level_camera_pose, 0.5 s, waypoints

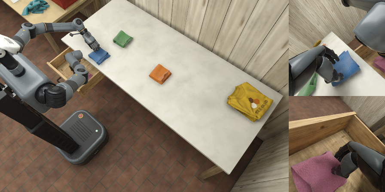R -644 1534 999, 19 96 -18, -90 25 35, 28, tips 15 24 124, 25 68 124, 6 68 124, -14 67 121. L -473 1365 1104, 17 97 -16, -69 24 68, 43, tips 16 -17 124, 26 -77 125, 6 -77 125, -15 -77 121. Base. Camera 2230, -4 90 44, 100 4 0
R339884500519596482410525535028t500500500i500500500m500500500r500500500 L382841526517597484431524568043t500500500i500500500m500500500r500500500 B500500500

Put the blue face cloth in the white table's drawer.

R337879502519596482410524536043t502493500i501509500m500509500r499510500 Lm500501500r500501500
